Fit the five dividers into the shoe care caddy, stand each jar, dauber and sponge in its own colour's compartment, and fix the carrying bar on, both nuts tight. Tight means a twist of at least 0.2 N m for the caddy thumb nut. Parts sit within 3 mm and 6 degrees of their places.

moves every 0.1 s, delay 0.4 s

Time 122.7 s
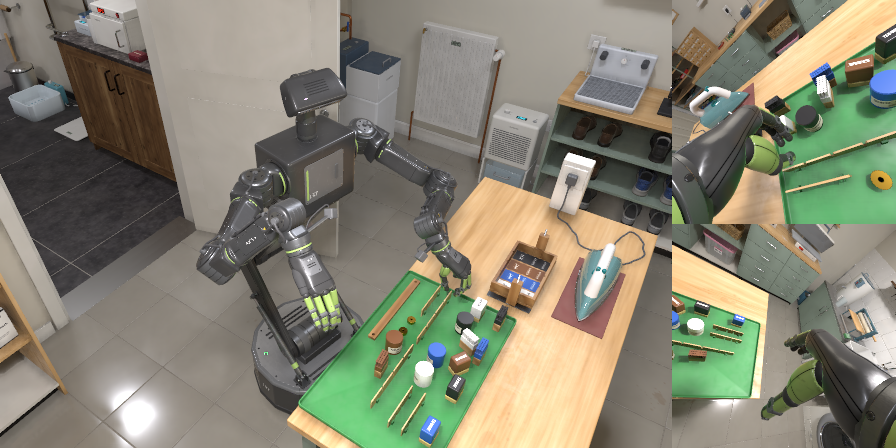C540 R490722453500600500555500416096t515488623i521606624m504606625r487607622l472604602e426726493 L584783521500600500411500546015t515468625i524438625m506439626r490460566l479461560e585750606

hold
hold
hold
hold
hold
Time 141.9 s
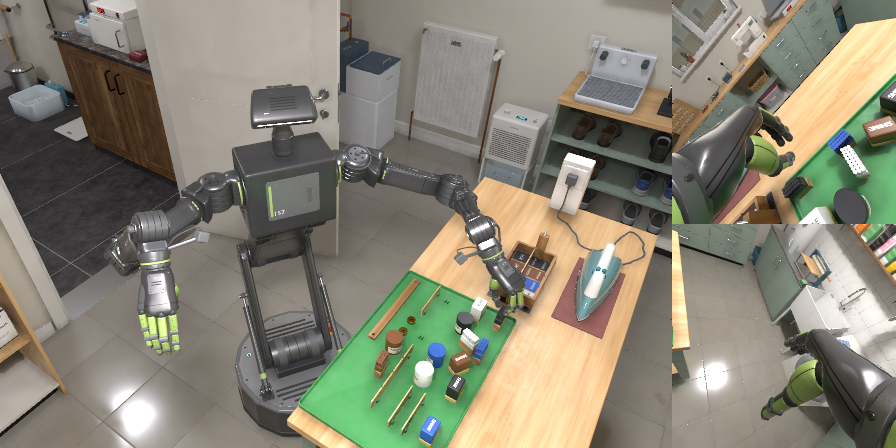C540 R414722434500600500521500402096t515488623i521606624m504606625r487607622l472604602e369726496 L611769491509599493435511575015t515468624i524438626m506438625r490460566l479460559e590742588

L456507478501496502500
L457507478501496502500e483505466
L457508477501496501500e481503465
L457508477501496501500
L456507478501496502500
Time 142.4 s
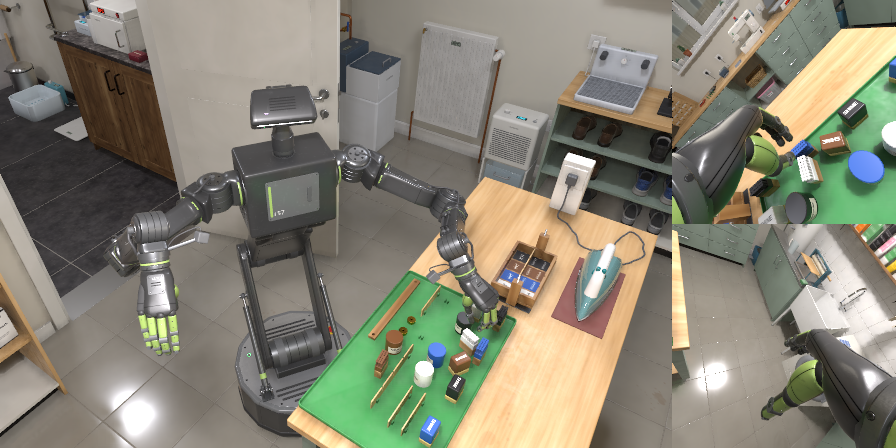C540 R414722434500600500521500402096t515488623i521606624m504606625r487607622l472604602e369726496 L588773478507600495430508571015t515468624i524438626m506438625r490460566l479460559e584746572

L456508478501496502500
L457508477501497501500
L457507477501497501500
L457507478500496502500
L457508478500496502500e464496472
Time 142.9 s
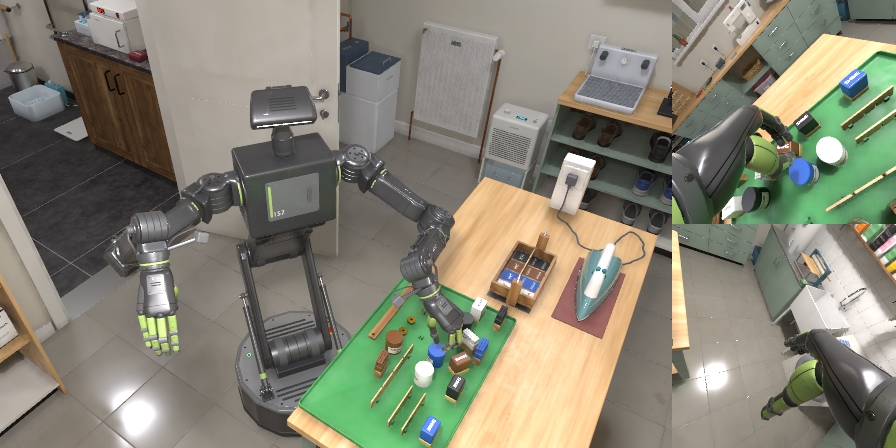C540 R414722434500600500521500402096t515488623i521606624m504606625r487607622l472604602e369726496 L564778465504600498424505565015t515468624i524438626m506438625r490460566l479460559e571749553

L458508479501496502500
L458510479501496502500
L460514480500496501500
L472517486
L485519493500499501500
